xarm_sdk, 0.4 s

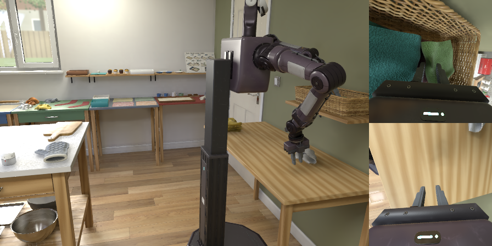R 249 -240 120, 26 14 -96, 97 -5 26, 26. L 563 -84 408, 25 -56 -79, -1 -82 57, 28. Base. Camera -589 -1359 676, 21 94 -27, 98 -22 0
right.set_servo_cartesian([248.7, -239.9, 120.4, 164.9, -8.5, 89.4])
right.set_gripper_position(202)
left.set_servo_cartesian([562.7, -83.9, 407.5, 144.3, -12.3, 7.8])
left.set_gripper_position(216)
base.move(0.0, 0.0, 0.0)

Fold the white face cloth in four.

right.set_servo_cartesian([248.3, -239.3, 120.5, 164.9, -8.5, 89.4])
left.set_servo_cartesian([554.0, -62.5, 437.6, 145.0, -12.5, 7.6])
base.move(0.0, 0.1, 0.0)
